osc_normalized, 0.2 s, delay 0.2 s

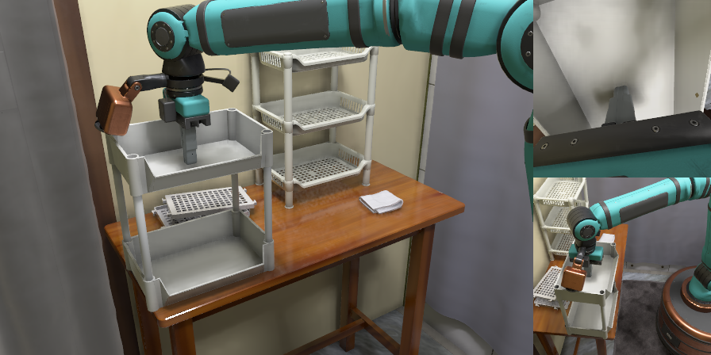R 614 421 248, 1 1 -100, -100 -10 -1, 0. Camera -232 623 598, 84 -35 -42, -40 -92 -3

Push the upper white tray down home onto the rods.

[-0.002, 0.001, -0.007, 0.000, 0.000, 0.000, 1.00]
